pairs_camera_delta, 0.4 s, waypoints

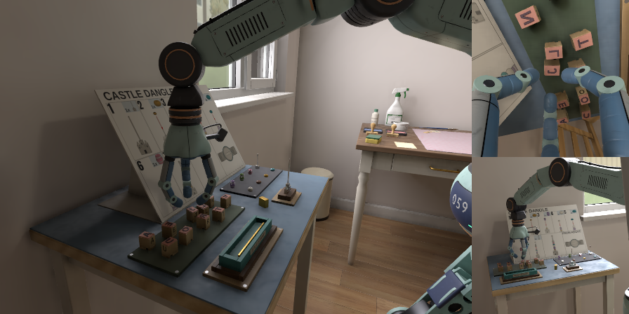R -95 80 556, -1 96 28, 26 27 -93, 32, tips 0 -24 146, 21 12 146, -21 12 146. Camera 296, 1 -96 -28

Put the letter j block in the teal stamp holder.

position x=+0 y=+24 z=+6 rotation rx=+0.0 ry=-0.1 rz=-0.1 thumb thumb_x=+0 thumb_y=+0 thumb_z=+0 index index_x=+0 index_y=+0 index_z=+0 middle middle_x=+0 middle_y=+0 middle_z=+0
